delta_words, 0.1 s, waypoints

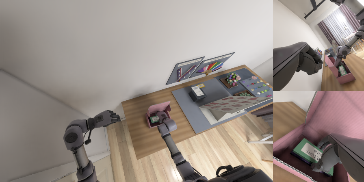R 211 906 204, 0 100 -1, -25 0 97, 53, tips 15 13 125, 24 81 126, 5 81 125, -12 43 56, -28 40 50. L -116 589 120, 58 79 20, -72 61 -32, 0, tips 15 -43 122, 21 -53 126, 5 -49 125, -12 -41 60, -27 -39 55. Base. Camera 1722, 0 87 49, 100 0 0

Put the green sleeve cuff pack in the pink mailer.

R right 2 down 4 tipaway 0 close 14t501501500m500499500r500500501l500500500 L right 0 tipaway 0t500498501i500502499m500501499r500500500l500501499 B500500500
